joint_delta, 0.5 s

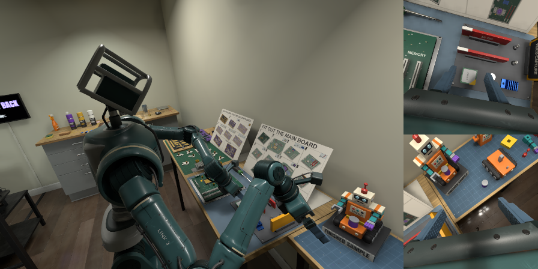R joints 24 51 -2 111 -144 98 37, 497 -443 184, 52 -24 -82, -41 -91 1, 110. L joints 78 -9 -100 85 -134 86 100, 446 -132 69, 53 1 -85, 1 -100 -1, 60. Torso joints 441. Base. Camera 110 -732 643, 29 89 -36, 92 -36 -13

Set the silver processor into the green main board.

R499500500500500499499500 L469496475471473466506500 B500500500
